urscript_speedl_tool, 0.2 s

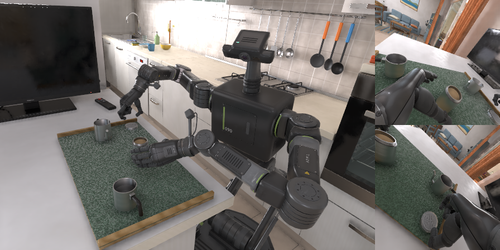R -235 502 1047, 0 100 0, -77 0 -64, 32, tips 16 15 108, 16 79 109, 6 44 74, -9 40 66, -22 39 59. L -110 468 740, -54 47 70, 79 0 61, 96, tips 15 12 123, 21 -106 124, 4 -106 125, -13 -107 122, -28 -104 102. Base. Camera 561, 3 45 89, 100 -6 0

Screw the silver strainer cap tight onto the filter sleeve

speedl(in_tool([0.000, 0.000, 0.000, 0.00, 0.00, 0.00]), a=5) # right
rq_move(164) # right
set_thumb([0.000, -0.010, 0.020]) # right
set_index([0.000, 0.014, 0.025]) # right
set_middle([0.000, 0.000, 0.025]) # right
set_ring([0.000, 0.000, 0.000]) # right
set_little([0.000, 0.000, 0.000]) # right
speedl(in_tool([0.000, 0.000, 0.000, 0.00, 0.00, 0.00]), a=5) # left
rq_move(0) # left
set_thumb([0.000, 0.000, 0.000]) # left
set_index([0.000, 0.000, 0.000]) # left
set_middle([0.000, 0.000, 0.000]) # left
set_ring([0.000, 0.000, 0.000]) # left
set_little([0.000, 0.000, 0.000]) # left
set_base([0.000, 0.000, 0.00])
